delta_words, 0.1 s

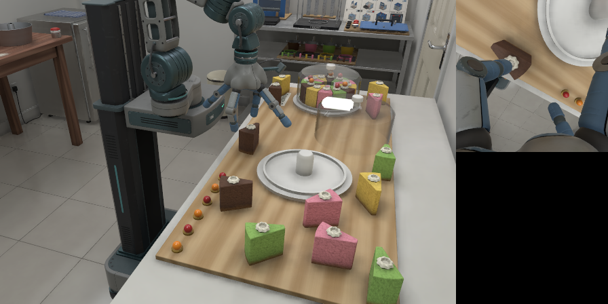R 45 442 973, 0 100 0, -52 0 -86, 88, tips 0 -53 158, 124 0 138, 0 53 158, -124 0 138. Base. Camera 574, 0 49 87, 100 0 0

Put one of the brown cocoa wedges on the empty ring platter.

R right 8 down 12 away 16 tipaway 0t500500500i499500500m500501500r501500500
